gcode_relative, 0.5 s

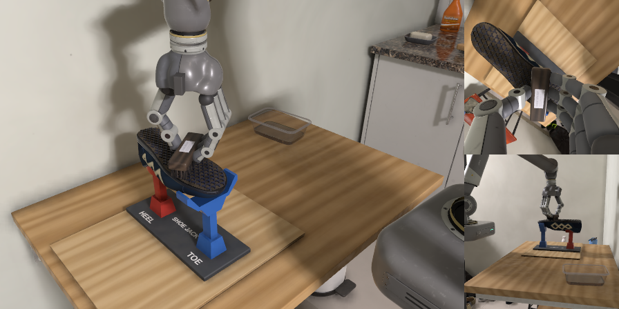R 491 269 234, 6 0 -100, -74 -67 -4, 28, tips 0 -30 175, 30 22 178, 0 21 177, -30 20 178. Base. Camera -94 613 588, 70 -52 -49, -60 -80 -1

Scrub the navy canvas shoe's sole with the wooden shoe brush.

G91 G1 X35.0 Y4.8 Z0.9 A0.0 B0.0 C0.0 S13.4
